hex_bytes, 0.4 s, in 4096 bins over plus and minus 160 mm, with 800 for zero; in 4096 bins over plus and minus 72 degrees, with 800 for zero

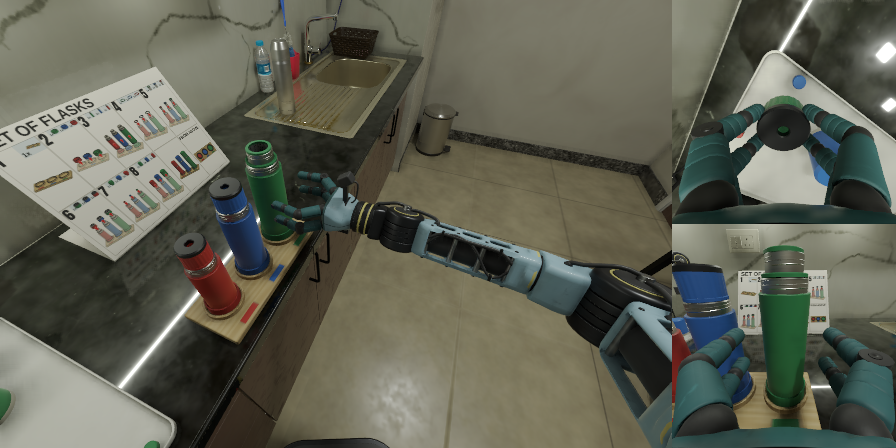R -85 366 410, -92 0 39, 39 0 92, 81, tips 19 -49 131, 19 49 131, -19 48 131, -19 -49 131. L -697 439 179, 0 100 0, 98 0 20, 37, tips 19 26 130, 19 -27 130, -19 -28 130, -19 27 130. Base. Camera 1367, 0 74 68, 100 0 0

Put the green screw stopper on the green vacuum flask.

8B4803A0B8008008004638008008008008008008008008008008008008ECD0B5D87FD80E4E7CC6800800800800800800800800800800800800800800800
